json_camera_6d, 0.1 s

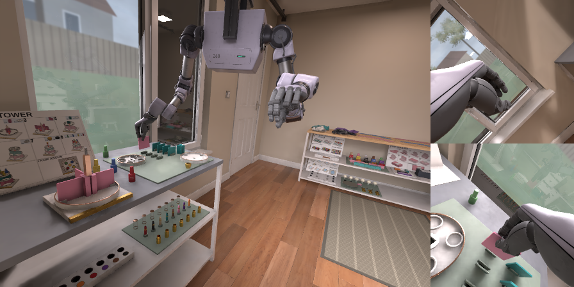R -426 -29 1154, -8 97 24, -91 -17 38, 0, tips 15 40 124, 21 53 126, 5 52 125, -12 42 57, -28 39 52. L 170 -65 552, -33 90 -30, 57 44 69, 16, tips 15 -31 125, 22 -62 125, 5 -62 125, -11 -40 66, -27 -38 60. Base. Camera 390, 8 -97 -24
{"right": {"position": [-0.426, -0.029, 1.154], "rotation": [-0.407, 0.194, -0.893, -0.910, -0.166, 0.379], "gripper": 0.000, "thumb": [0.015, 0.040, 0.124], "index": [0.021, 0.053, 0.126], "middle": [0.005, 0.052, 0.125], "ring": [-0.012, 0.042, 0.057], "little": [-0.028, 0.039, 0.052]}, "left": {"position": [0.170, -0.065, 0.552], "rotation": [-0.751, -0.054, 0.658, 0.574, 0.439, 0.691], "gripper": 0.016, "thumb": [0.015, -0.031, 0.125], "index": [0.022, -0.062, 0.125], "middle": [0.005, -0.062, 0.125], "ring": [-0.011, -0.040, 0.066], "little": [-0.027, -0.038, 0.060]}, "base": [0.000, 0.000, 0.000]}

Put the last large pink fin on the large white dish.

{"right": {"position": [-0.420, -0.024, 1.111], "rotation": [-0.286, 0.205, -0.936, -0.955, -0.144, 0.260], "gripper": 0.000, "thumb": [0.019, 0.069, 0.109], "index": [0.019, 0.035, 0.118], "middle": [0.005, 0.038, 0.117], "ring": [-0.011, 0.041, 0.057], "little": [-0.027, 0.039, 0.051]}, "left": {"position": [0.171, -0.065, 0.552], "rotation": [-0.751, -0.054, 0.658, 0.574, 0.439, 0.691], "gripper": 0.016, "thumb": [0.015, -0.031, 0.125], "index": [0.022, -0.063, 0.125], "middle": [0.005, -0.062, 0.125], "ring": [-0.012, -0.040, 0.066], "little": [-0.027, -0.038, 0.060]}, "base": [0.000, 0.000, 0.000]}
